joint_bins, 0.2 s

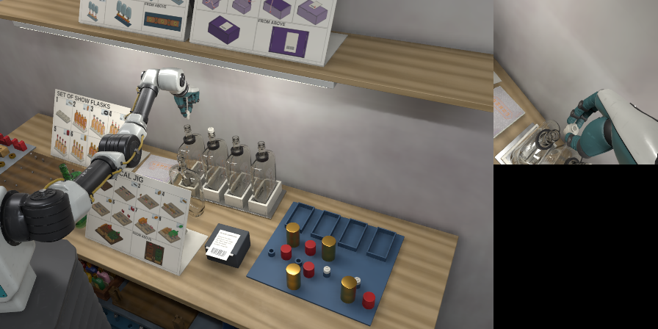R joints 72 16 35 7 -70 -2, 703 -420 353, 0 0 -100, 98 -21 0, 13, tips 15 32 124, 24 59 126, 6 60 125, -10 43 56, -22 41 51. Torso joints 451. Base. Camera -768 -671 1328, 76 3 -65, -3 -100 -8

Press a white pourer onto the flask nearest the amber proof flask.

127 128 130 128 127 128 0 128 128 128 128 128 128 128 128 128 128 128 128 128 128 128 128 128 128 128
